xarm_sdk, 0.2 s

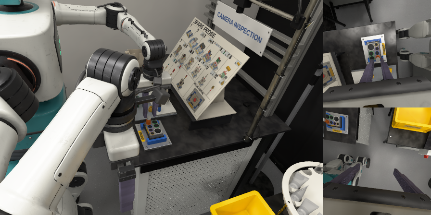R 230 -350 224, 0 0 -100, 0 -100 0, 128. L 417 -26 94, 1 -1 -100, -100 1 -1, 25. Base. Camera 179 -633 653, 33 70 -63, 93 -35 9
right.set_servo_cartesian([230.1, -349.8, 223.9, -179.9, 0.0, 0.0])
right.set_gripper_position(850)
left.set_servo_cartesian([417.1, -26.2, 93.6, -179.7, -0.3, -90.7])
left.set_gripper_position(164)
base.move(0.0, 0.0, 0.0)

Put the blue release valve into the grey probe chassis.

right.set_servo_cartesian([230.1, -349.6, 223.9, -179.9, 0.0, 0.0])
left.set_servo_cartesian([446.1, 7.9, 101.4, -179.8, -0.3, -90.6])
left.set_gripper_position(161)
base.move(-0.1, 0.0, 0.0)
